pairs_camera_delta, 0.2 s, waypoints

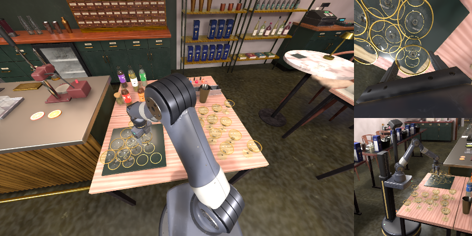R -191 114 735, 0 67 74, 52 -63 57, 80. Base. Head -7 48. Camera 777, 0 -67 -74

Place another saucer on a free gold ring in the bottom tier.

position x=+0 y=+19 z=+20 rotation rx=+0.1 ry=+0.7 rz=+1.0 grip=-2 | base forward=+0 left=+0 turn_left=+0.0
